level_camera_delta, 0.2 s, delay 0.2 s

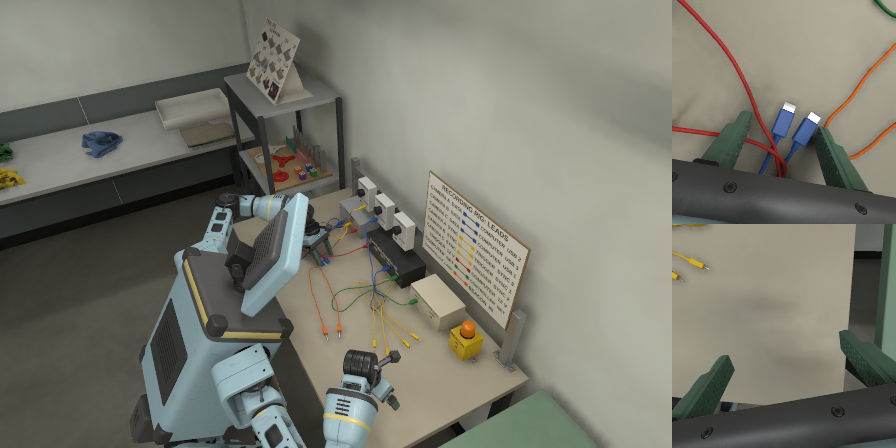R 72 1162 695, 26 94 23, 66 0 -75, 110. L -104 1290 1385, 33 90 -28, -64 0 -77, 65. Base. Camera 1310, -3 63 78, 100 4 0

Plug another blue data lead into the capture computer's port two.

R500500500 L499490501500500500469 B500500500
